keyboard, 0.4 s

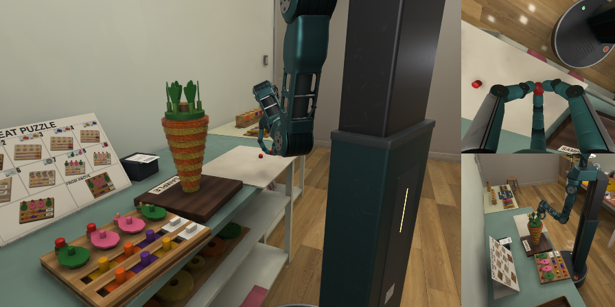R 149 331 1056, 0 100 0, -53 1 -85, 13, tips 0 -15 151, 14 8 152, -11 7 152. Base. Camera 1185, -1 30 95, 100 3 0

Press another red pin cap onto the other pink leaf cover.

> a59 s74 q7
